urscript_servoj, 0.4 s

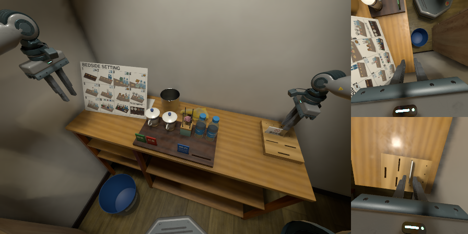R joints 92 76 -105 91 -89 77 -53, 533 -591 109, 0 1 -100, 93 -36 -1, 24. L joints 95 56 -83 90 92 -101 103, 632 415 278, 0 0 -100, -93 36 0, 30. Torso joints 735. Base. Camera 134 -7 658, 67 -5 -74, -7 -100 0
servoj([1.6027, 1.3264, -1.8285, 1.5958, -1.5613, 1.3405, -0.9327]) # right
rq_move(208) # right
servoj([1.6495, 0.9745, -1.4503, 1.5688, 1.6127, -1.7547, 1.8024]) # left
rq_move(196) # left
set_torso([0.735])
set_base([0.000, 0.000, 0.0000])

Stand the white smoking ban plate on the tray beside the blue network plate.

servoj([1.5983, 1.3252, -1.8291, 1.5929, -1.5691, 1.3347, -0.9328]) # right
set_base([0.000, 0.000, -0.0001])
